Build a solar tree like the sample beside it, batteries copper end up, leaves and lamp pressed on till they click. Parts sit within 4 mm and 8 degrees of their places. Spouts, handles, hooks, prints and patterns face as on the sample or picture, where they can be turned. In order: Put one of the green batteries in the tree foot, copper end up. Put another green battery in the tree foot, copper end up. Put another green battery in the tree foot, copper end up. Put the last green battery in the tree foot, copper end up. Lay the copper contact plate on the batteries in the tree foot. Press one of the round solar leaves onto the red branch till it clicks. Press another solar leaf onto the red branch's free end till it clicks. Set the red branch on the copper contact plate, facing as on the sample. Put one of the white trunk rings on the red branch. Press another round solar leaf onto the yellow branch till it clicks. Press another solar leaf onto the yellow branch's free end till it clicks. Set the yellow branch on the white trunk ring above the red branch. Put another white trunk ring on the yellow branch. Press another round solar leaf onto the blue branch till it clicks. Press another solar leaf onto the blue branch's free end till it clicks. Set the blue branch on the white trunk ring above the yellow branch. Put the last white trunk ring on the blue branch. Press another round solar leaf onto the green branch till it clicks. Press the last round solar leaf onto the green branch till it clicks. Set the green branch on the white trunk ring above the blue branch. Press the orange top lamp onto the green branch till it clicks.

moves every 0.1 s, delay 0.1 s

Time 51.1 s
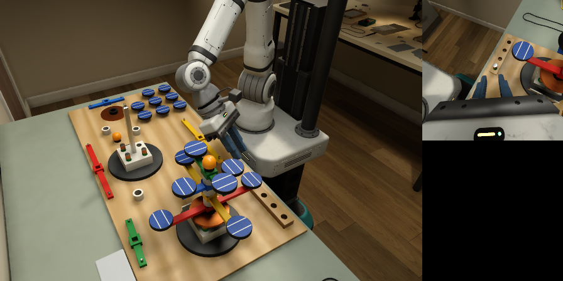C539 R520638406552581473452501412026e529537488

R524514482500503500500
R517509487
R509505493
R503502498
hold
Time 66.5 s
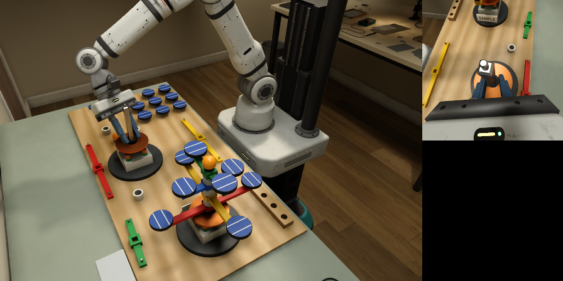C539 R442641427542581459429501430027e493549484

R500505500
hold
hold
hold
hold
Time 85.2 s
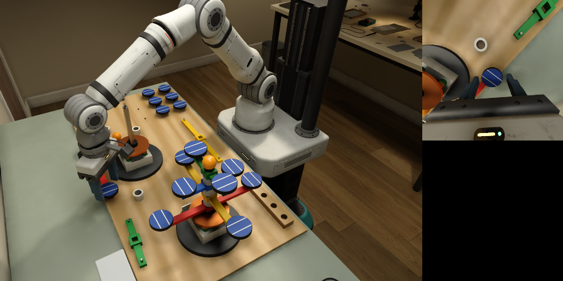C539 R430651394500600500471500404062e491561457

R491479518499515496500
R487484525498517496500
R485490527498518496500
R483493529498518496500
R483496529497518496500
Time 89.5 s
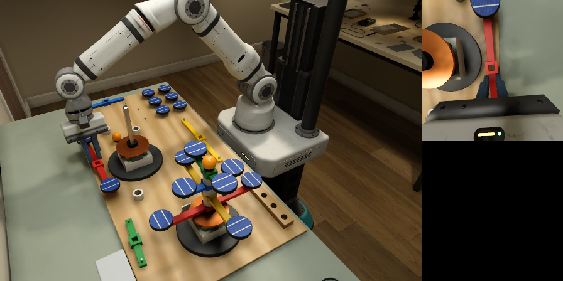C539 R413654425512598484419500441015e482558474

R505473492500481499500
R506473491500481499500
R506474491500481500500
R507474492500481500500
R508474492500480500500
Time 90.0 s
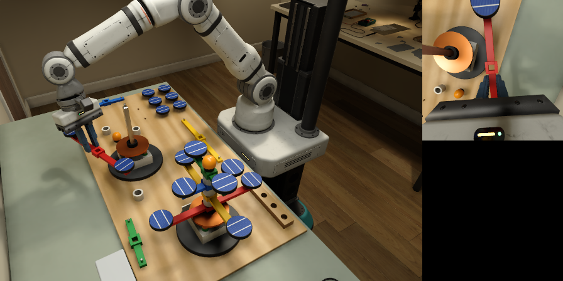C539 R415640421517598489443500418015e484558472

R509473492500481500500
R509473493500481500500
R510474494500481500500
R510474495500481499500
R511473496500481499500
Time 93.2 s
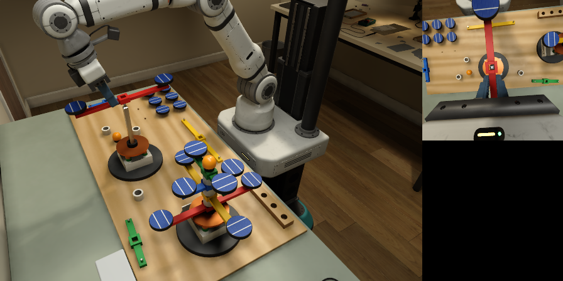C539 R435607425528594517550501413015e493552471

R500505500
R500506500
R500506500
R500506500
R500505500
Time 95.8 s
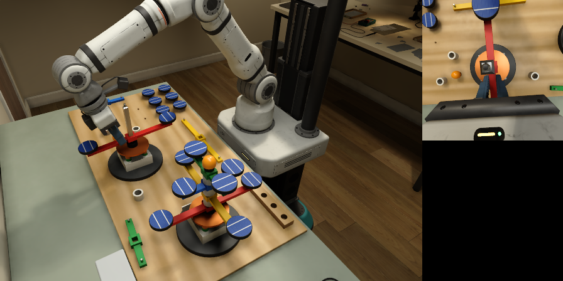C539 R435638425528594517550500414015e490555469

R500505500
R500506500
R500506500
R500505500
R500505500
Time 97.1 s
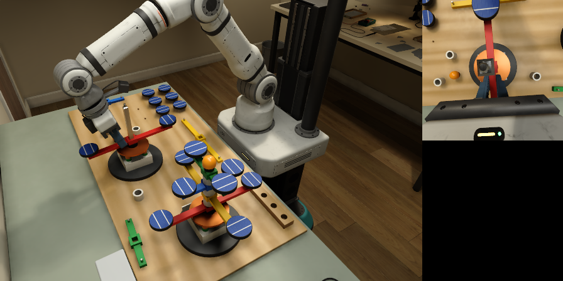C539 R435640425528594517550500414015e490556468

hold
hold
hold
hold
R500496501
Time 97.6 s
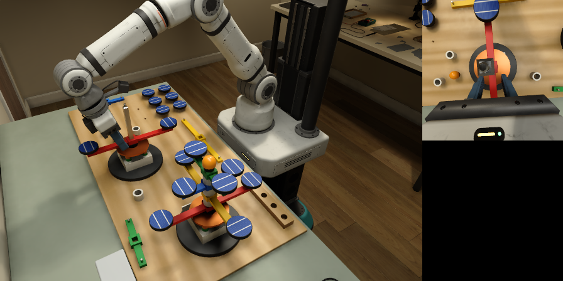C539 R435640425528594517550500414039e490556468

R499486502500500499500
R494481509501500498500
R484487523503500495500
R478499538504500493500
R481511548505500492500
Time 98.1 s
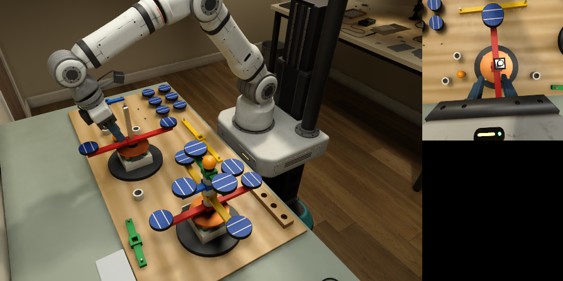C539 R431635431533593519550500414039e486557471

R492518552505500492500
R504523552506500491500
R511524548505500491500
R517521540505500493500
R519518531504500495500
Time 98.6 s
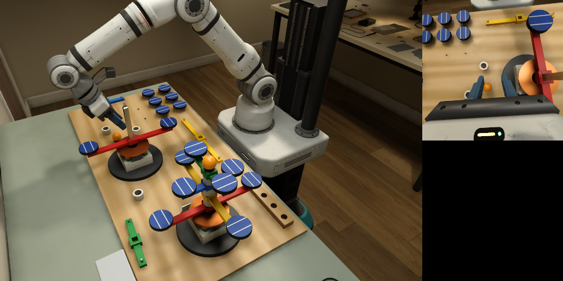C539 R430645457546585526550500413039e481557478

R517515521503500496500
R511511512502500497500
R505505505
hold
hold
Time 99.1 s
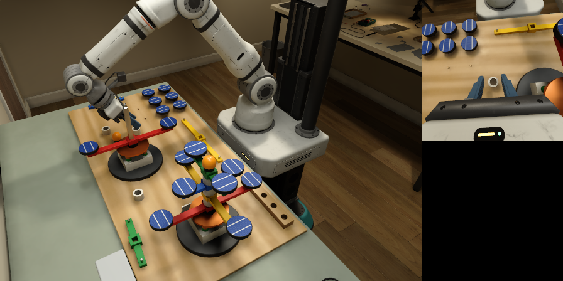C539 R436651464551581530550501413039e481557480

R500506500
R500513500
R500517500
R500515499
R500511500
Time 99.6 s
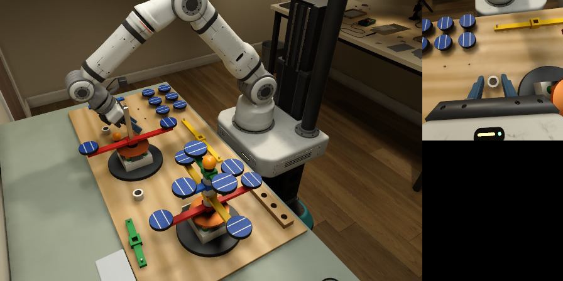C539 R436656464551581530550501413039e479559479

R500507500
hold
R501501500
hold
R500500500
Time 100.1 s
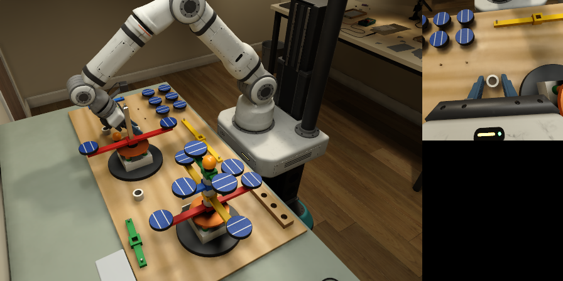C539 R437658464551581530550501413039e479559478

R500500500500500499461
R500500500
R500500500500500500500
hold
hold
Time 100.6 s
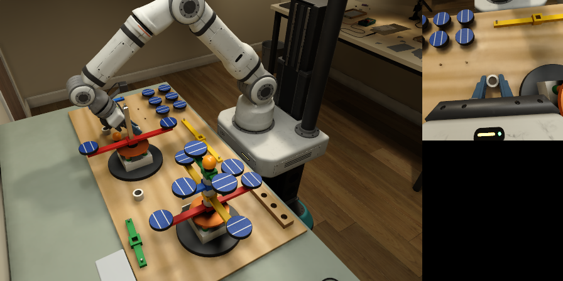C539 R436658464551581530550500413026e478559478

hold
R500498500
R499491500500498500500
R497482499500495500500
R492473496500490500500
R486468492500485500500
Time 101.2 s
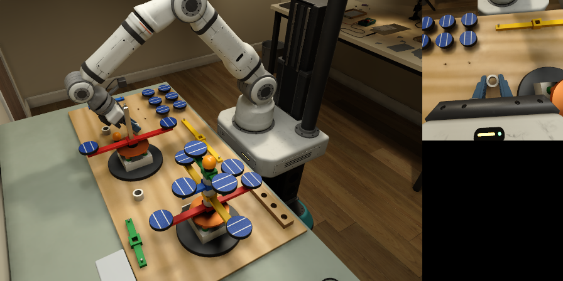C539 R435652464549581533556500417026e480558478

R482466487500481500500
R479466484500480500500
R479467482501480500500
R479468480501481500500
R482467478500481500500
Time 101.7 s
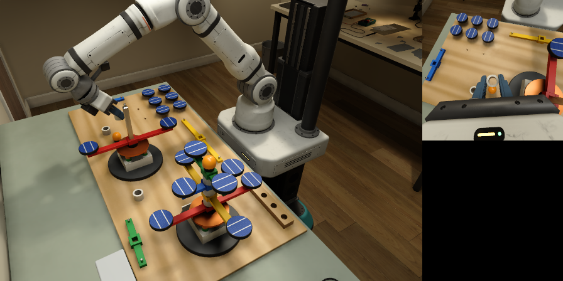C539 R424635455535581548581500441026e481560472

R485466477500480500500
R489466476500480500500
R494466475500480500500
R501466475500480500500
R507466476500480500500
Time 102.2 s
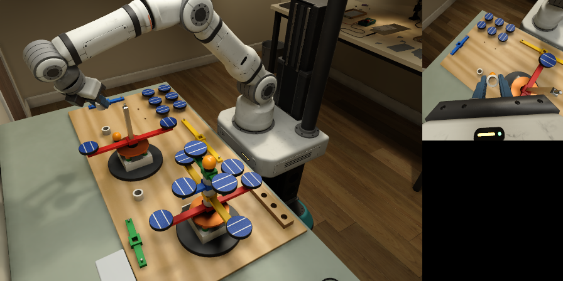C539 R419617443516581557596500473026e485560465

R515468477500481500500
R520471479500481500500
R527475482500480500500
R531479485500481500500
R531485489500483500500
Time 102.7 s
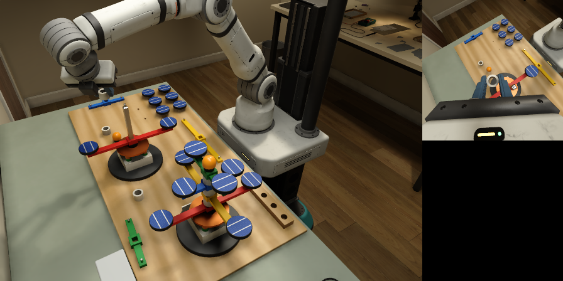C539 R431603432496581559600500508026e499553464

R527492491500486500500
R520500495500489500500
R513505497500492500500
R506505499
R502502500
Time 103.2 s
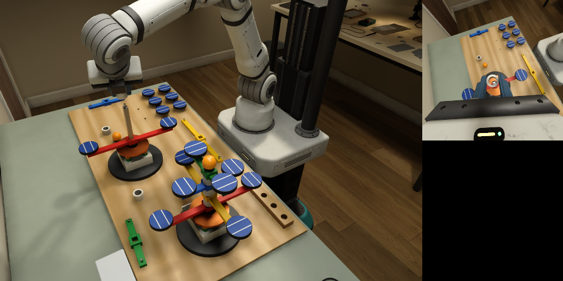C539 R440602429485580557597500526026e508547468

hold
hold
R500507500
R500514499500499500500
R500516499
R500512500
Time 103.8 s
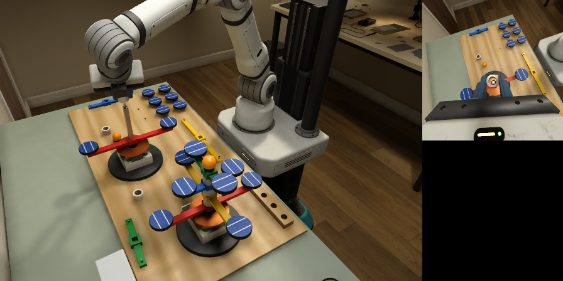C539 R440606429485580557597500526026e508548467

R500511501
R500511500
R500516500
R501521500
R500529500
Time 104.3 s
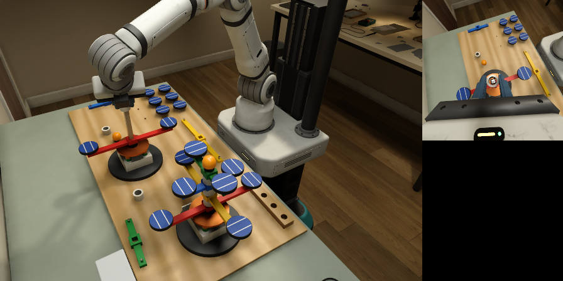C539 R440613429484580557596500526026e507548467

R500534500
R500534500
R500530500499500500500
R501525500
R500521500
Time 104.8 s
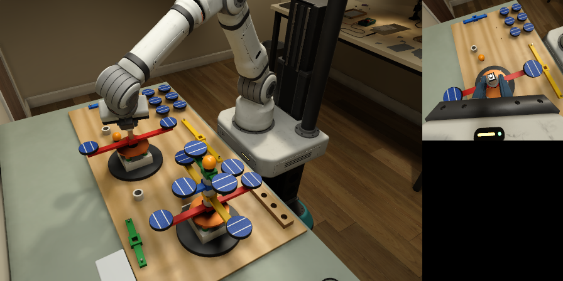C539 R440629429484581557596500526026e505550464

R500515500
R500511500
hold
hold
hold
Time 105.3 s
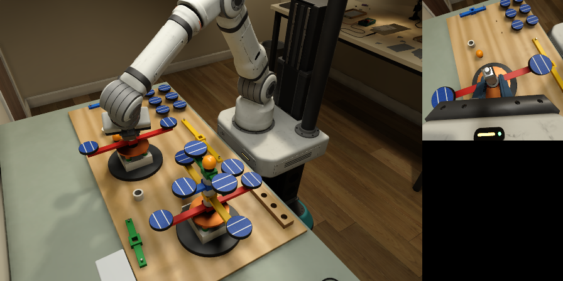C539 R440635429484581557596500526026e504551463

R500501500500500500536
hold
hold
hold
hold
hold
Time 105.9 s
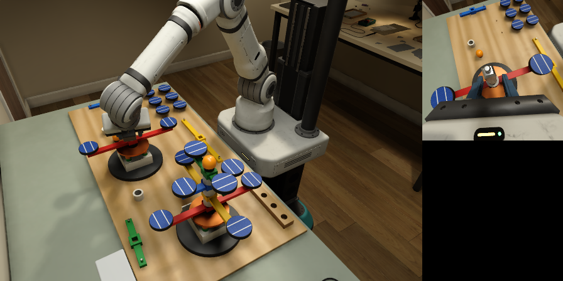C539 R440636429484581557596500526051e504551463

hold
hold
R500498500
R500489500
R500478500500501500500
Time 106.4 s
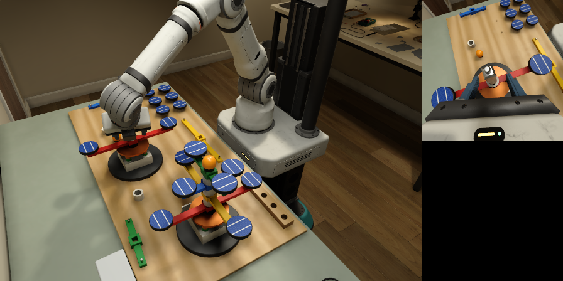C539 R440634429484581557596500526062e504551463

R501464503500504500500
R502456507500507500500
R504454518500509500500
R507460531500509500500
R509479543500509500500
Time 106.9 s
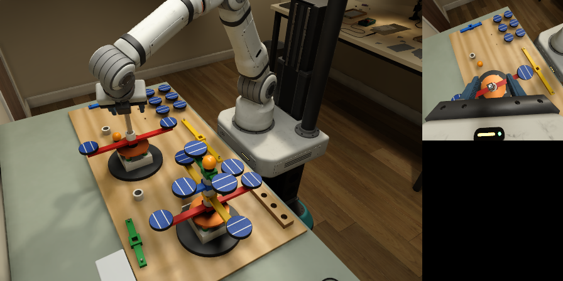C539 R442614436491581558599500515062e508546471

R510499551500509500500
R510515552501509500500
R510523550501509500500
R510529547500509500500
R510532546500509500500
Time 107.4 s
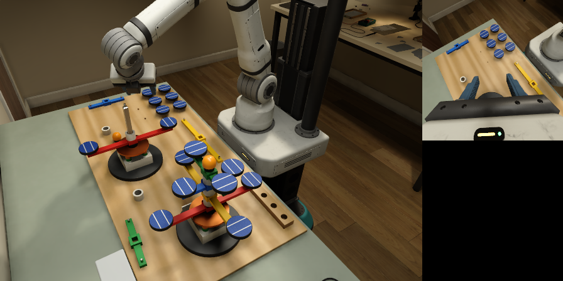C539 R447621462500581559600500499062e514541484

R509534544500509500500
R509535543500509500500
R508537542500509499500
R509536540500509500500
R507533535500508500500
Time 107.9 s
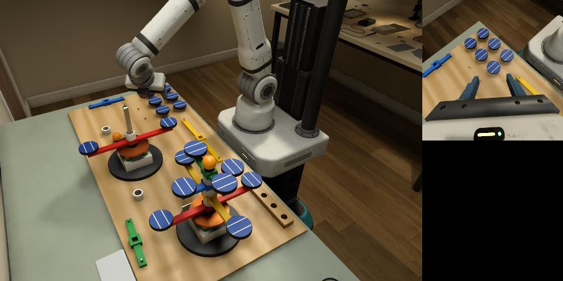C539 R451639484510581558598500483062e513540490

R506529529500507500500
R504523521501505500500
R503517514501503500500
R502509507500502500500
hold
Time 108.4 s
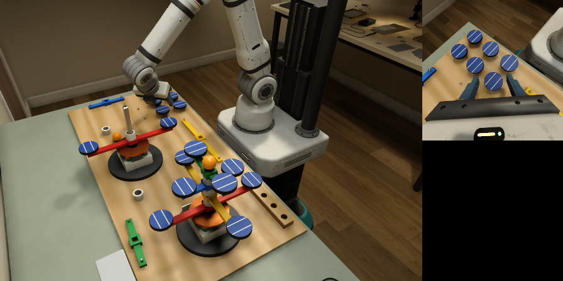C539 R454650494516581557597500474062e509541491

hold
hold
hold
R500506500
R500513499
R500516499
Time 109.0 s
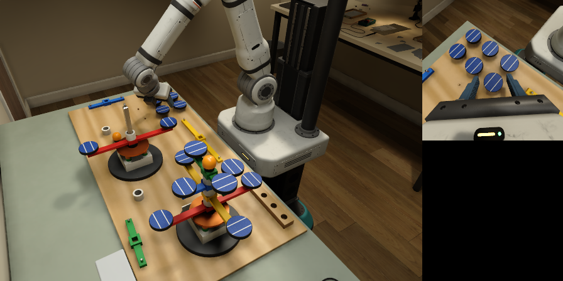C539 R454653494516581557597500474062e507542490

R500514500
R500511501
R500507500
R500503500
hold
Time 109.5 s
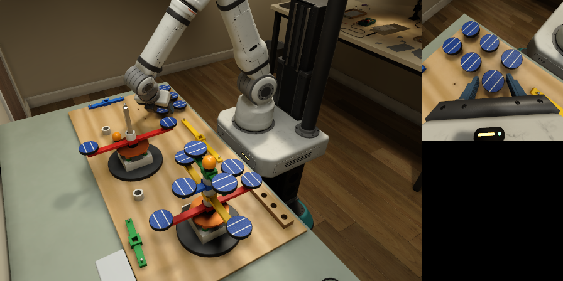C539 R454658494516581557597499474062e504543488

hold
R500500500
R500500500500500500460
R500500500500500500460
R500500500500500500460
R500500500500500500460
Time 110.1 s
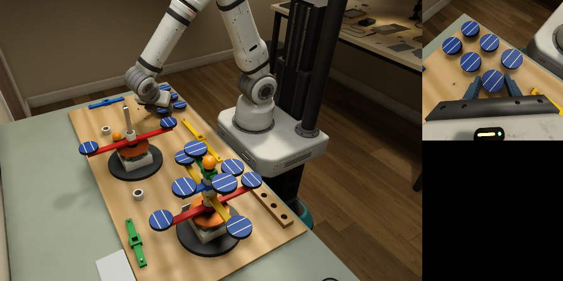C539 R454658494516581557597500474048e504543488

R500500500500500500490
R500500500500500500490
R500498500500500500490
R500491499
R501483496
R504478485500499501500
R506478473
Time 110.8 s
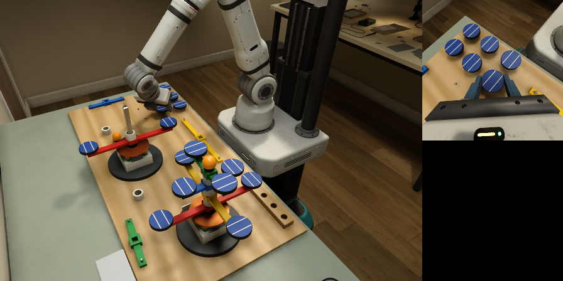C539 R454653493515581557597500474048e508541489

R507481467
R507487469500500499500
R505494477
R504500484
R502502492
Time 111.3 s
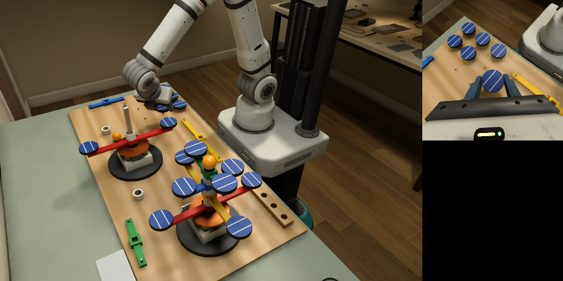C539 R457646479515581557597500475048e510541486

hold
hold
hold
R511502502
R523503504
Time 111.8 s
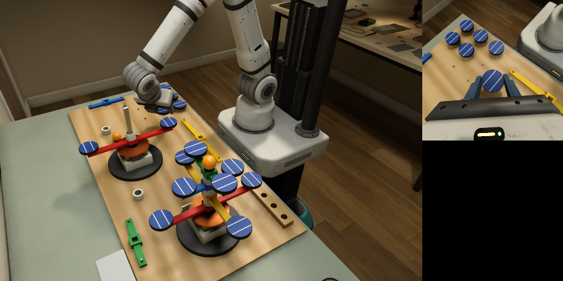C539 R459647478515581557597500475048e511541486

R532504506
R532504506
R527504505
R520503503
R511508502
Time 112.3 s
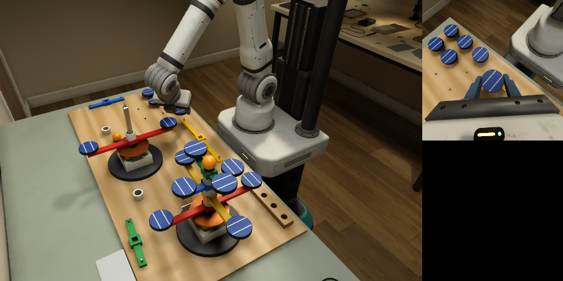C539 R473649480514581557597500475048e519539489

R504512501
R500513500
R499509500
R500508500
R500508500
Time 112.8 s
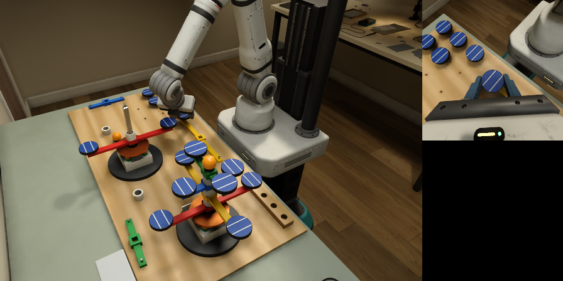C539 R474654481515581557597500475048e516539487

R500506500
R500505500
R500503500
R500501500
hold
hold
R500500500
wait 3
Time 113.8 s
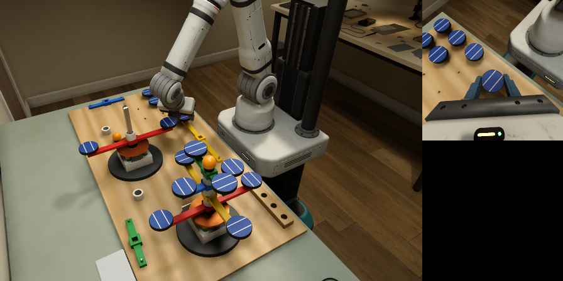C539 R474655481515581557597500475048e516540487

R500500500500500500514
hold
hold
hold
R500499500
R500493500
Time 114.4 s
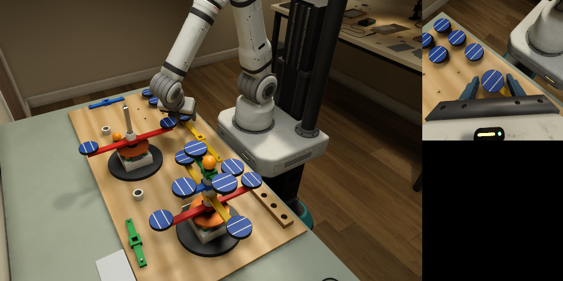C539 R474655481515581557597500475062e516540487

R500485501499499500500
R498479508497496501500
R495477518494491502500
R492484530492488502500
R490494538491487501500
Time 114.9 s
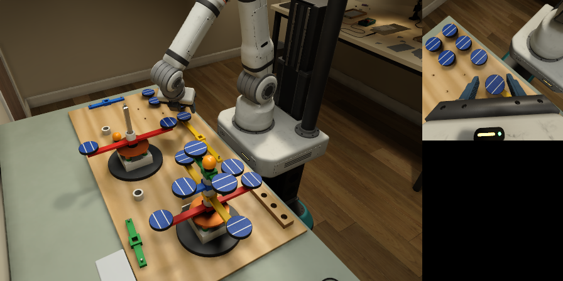C539 R472647485509584553599500483062e527536497

R490504537491488501500
R492508532493489501500
R494509524495492500500
R495510515496494500500
R497507507
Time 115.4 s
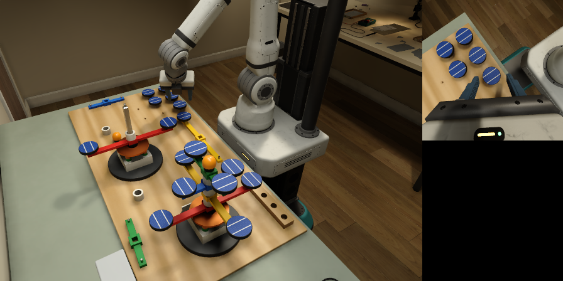C539 R468649501500591542600499501062e535536503

R500503503
hold
R500500500
hold
R500505499
R500512499
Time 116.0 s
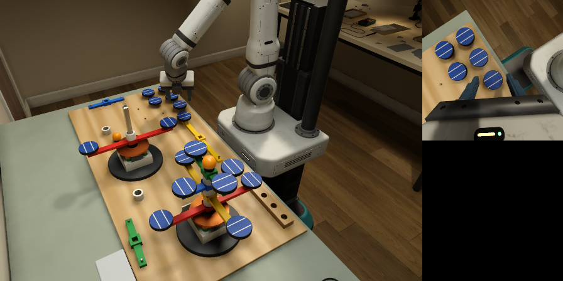C539 R468651503499591541600500503062e535536503

R500515500
R500515500
R500511500
R500507500
R500504500
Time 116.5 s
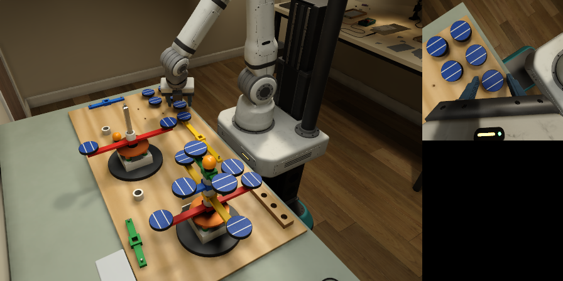C539 R468657502499591541600500503062e529536501

hold
R500500500
hold
hold
hold
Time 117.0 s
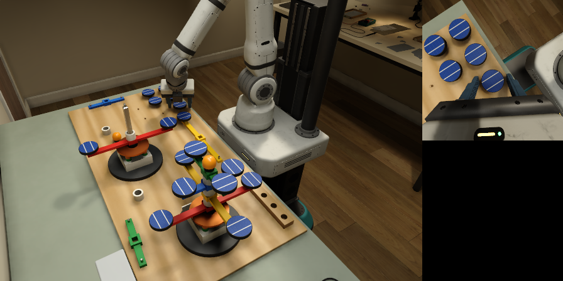C539 R468658503499591541600500503062e529536501

R500500500499499500460
R500500500499499500460
R500500500500500500460
R500500500500500500460
R500500500500500500460
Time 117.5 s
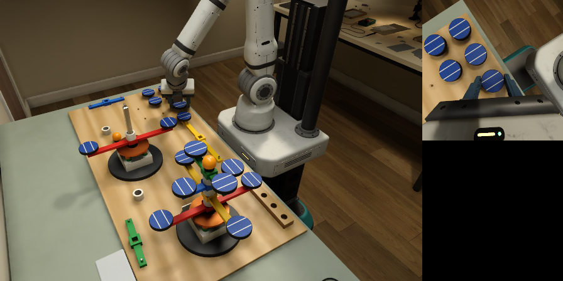C539 R468658502498591541600500504048e529536501

R500500500500500500490
R500496499500500500490
R500488495500500500490
R501481487
R501477471
